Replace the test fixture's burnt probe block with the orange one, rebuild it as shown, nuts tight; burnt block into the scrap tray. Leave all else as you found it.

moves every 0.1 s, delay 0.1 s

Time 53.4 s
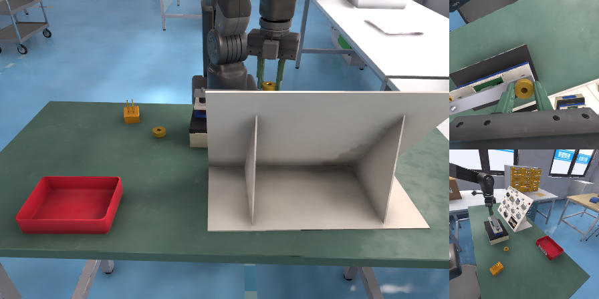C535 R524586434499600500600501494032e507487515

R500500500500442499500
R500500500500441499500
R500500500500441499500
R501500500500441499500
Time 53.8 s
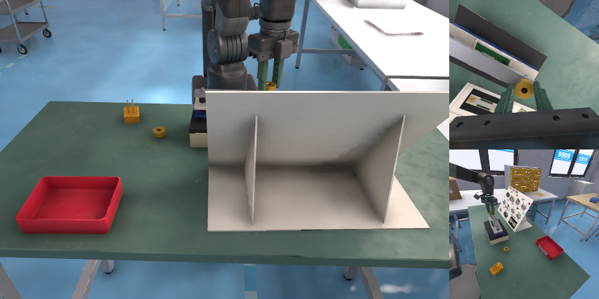C535 R524586434499600500569500572032e507487515

R501500500500441499500
R501500500500441499500
R501500500500442499500
R501500500500442499500
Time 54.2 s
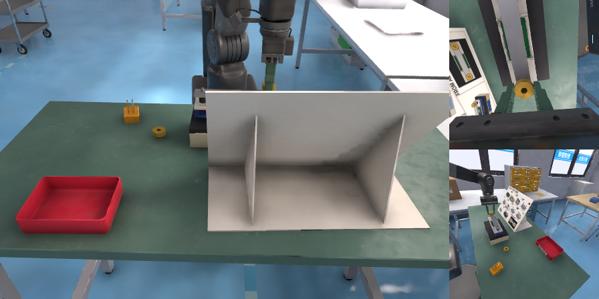C535 R524586434499600500489500599032e507487515

R501500500500441499500
R501500500500441499500
R501500501500441499500
R501500501500445499510
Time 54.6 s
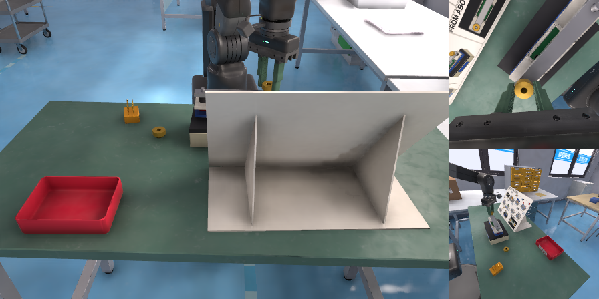C535 R524586434500600500411500546032e507487515

R501500501500466500509
R501500501500488500500
R500500501500498499500
hold
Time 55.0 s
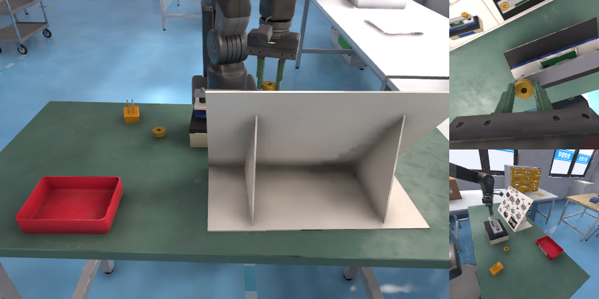C535 R524586434500600500404500527042e507487515

hold
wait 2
R500499500500524500500
R500499500500549500500
R500500501501558500500
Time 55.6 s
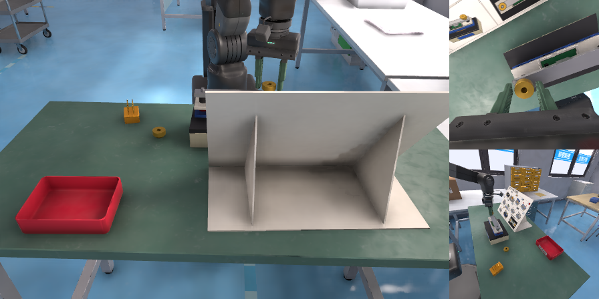C535 R524586433500600500413500549041e507487515

R500500501501558500500
R500500500500559500500
R499499500500559500500
R499499501500558500500
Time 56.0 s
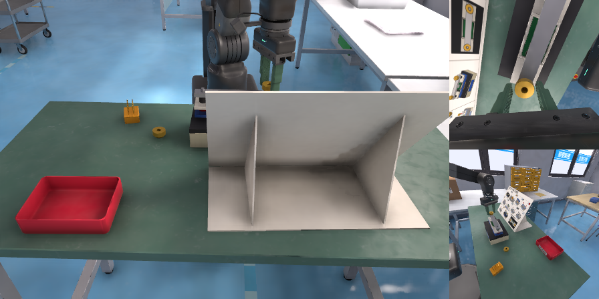C535 R524586434500600500493500600041e507487515

R500500501500558500500
R500500501501559500500
R500500500501559500500
R500499500500559500500
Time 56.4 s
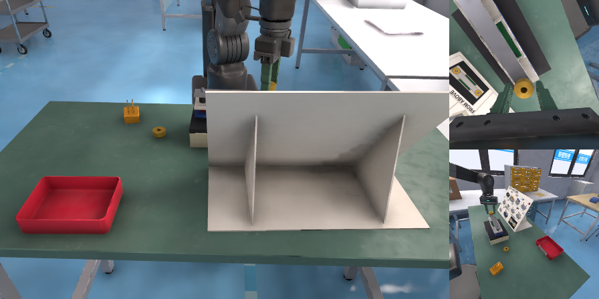C535 R524586434500600500564500577041e507487515

R500499501500558500500
R499500501500558500500
R499500500500559500500
R500500500500559500500
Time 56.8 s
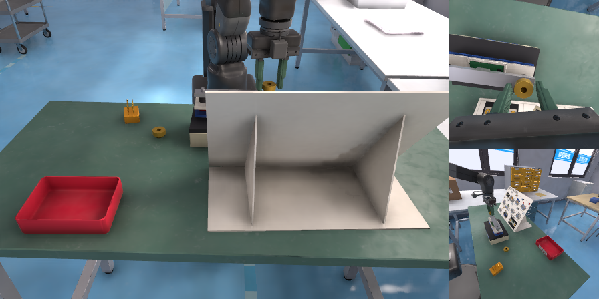C535 R524586434500600500599500490041e507487515

R500499501500559500500
R500499501500558500500
R500500501500558500500
R500500500500559499500
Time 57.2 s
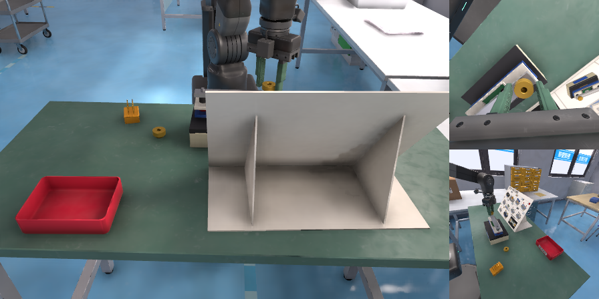C535 R524586434499600500565500424041e507487515

R500500500500559499500
R499499501500559500500
R500499501500558500500
R500500501500558500500
